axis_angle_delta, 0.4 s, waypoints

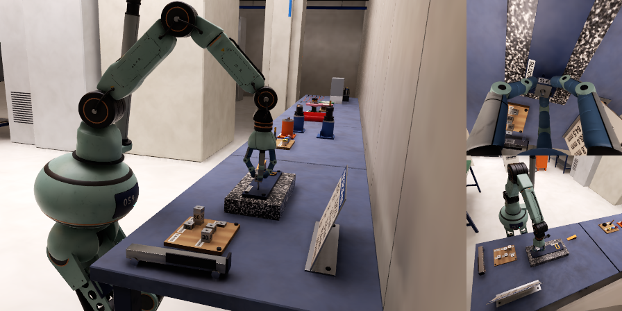R 477 110 914, -2 0 -100, 97 -25 -1, 25, tips 0 -21 146, 18 10 146, -17 10 146. Base. Camera 731 -1112 1298, -26 93 -25, 96 28 4

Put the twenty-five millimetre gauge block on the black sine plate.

position: 0.0 0.0 -2.8; rotation: 0.10 -0.96 0.24 0.1; gripper: 1.0; thumb: 0.0 0.5 -0.2; index: -0.8 -0.5 -0.3; middle: 0.7 -0.3 -0.3
